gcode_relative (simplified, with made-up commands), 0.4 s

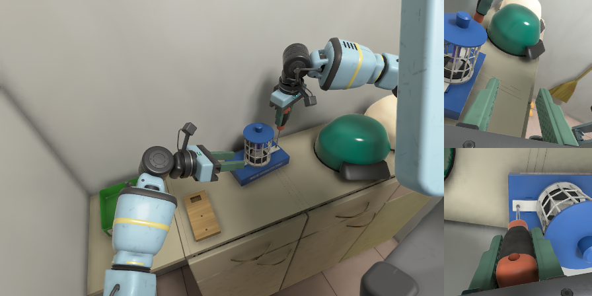R 593 -174 191, 10 -2 -100, -13 99 -4, 31. L 523 76 219, -19 -91 -36, -97 10 24, 44. Base. Camera 176 323 690, 61 -37 -71, -57 -82 -6

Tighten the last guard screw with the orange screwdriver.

T1 G91 G1 X-0.4 Y0.3 Z-0.1 A4.1 B0.5 C-44.7 S0.5
